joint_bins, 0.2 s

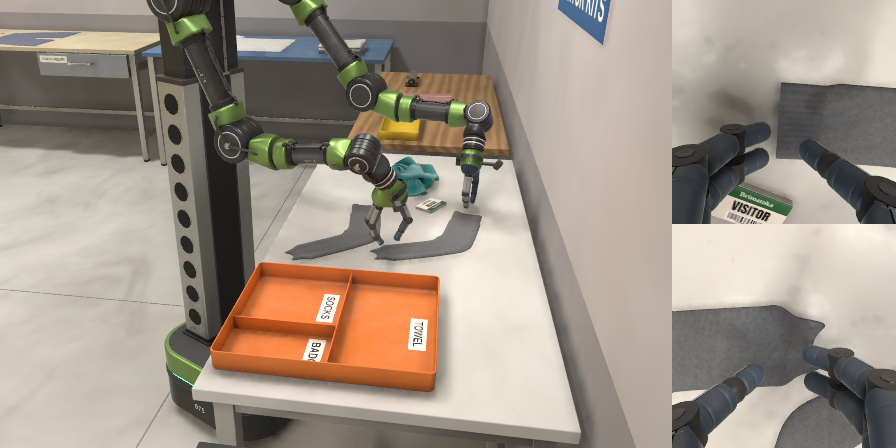R joints -12 18 81 27 -68 136, 610 -65 50, 0 0 -100, -62 -79 0, 30, tips 0 -24 146, 12 23 147, -12 23 147. L joints 11 32 59 40 -87 95, 665 264 51, 0 0 -100, 29 -96 0, 22, tips 0 20 145, 12 -19 147, -12 -19 147. Torso joints 666. Base. Camera 1372 -1285 762, -55 72 -43, 80 61 0

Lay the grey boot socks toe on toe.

129 129 118 131 135 122 60 128 128 128 128 128 128 128 128 128 127 132 113 129 138 122 44 128 128 128 128 128 128 128 128 128 128 128 128 128
